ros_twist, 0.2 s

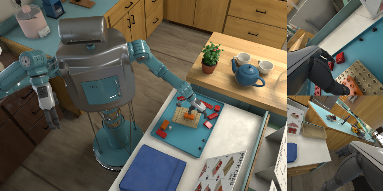R 443 -165 1371, 0 0 -100, 100 0 0, 96, tips 15 -12 123, 21 106 124, 4 106 125. L 292 527 879, 0 0 -100, -58 -82 0, 53, tips 15 0 124, 15 -93 125, 6 -43 74. Base. Camera 1046 89 2130, -62 10 -78, 22 97 -6

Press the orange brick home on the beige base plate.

right_twist: {linear: {x: 0.000, y: 0.000, z: 0.000}, angular: {x: 0.00, y: 0.00, z: 0.00}}
right_gripper: {position: 0.096}
right_thumb: {thumb_x: 0.000, thumb_y: 0.000, thumb_z: 0.000}
right_index: {index_x: 0.000, index_y: 0.000, index_z: 0.000}
right_middle: {middle_x: 0.000, middle_y: 0.000, middle_z: 0.000}
left_twist: {linear: {x: 0.040, y: -0.026, z: 0.000}, angular: {x: 0.01, y: 0.00, z: -0.07}}
left_gripper: {position: 0.053}
left_thumb: {thumb_x: 0.000, thumb_y: 0.000, thumb_z: 0.000}
left_index: {index_x: 0.000, index_y: 0.000, index_z: 0.000}
left_middle: {middle_x: 0.000, middle_y: 0.000, middle_z: 0.000}
cmd_vel: {linear: {x: -0.005, y: -0.001}, angular: {z: 0.08}}
